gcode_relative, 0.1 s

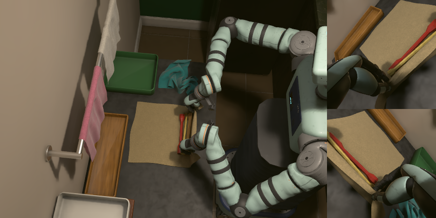R 447 -63 87, -26 0 -97, 97 0 -26, 0, tips 13 31 105, 20 43 106, 3 43 105. L 450 126 87, -26 0 -97, -97 1 26, 0, tips 13 -31 105, 18 -46 105, 3 -43 104. Base. Camera 530 671 1471, 3 -46 -89, -100 -9 2

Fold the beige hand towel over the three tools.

T1 G91 G1 X4.7 Y0.0 Z4.2 A0.0 B1.2 C0.0 S0.0
T2 G91 G1 X4.6 Y-0.2 Z4.1 A0.0 B1.2 C0.0 S0.0
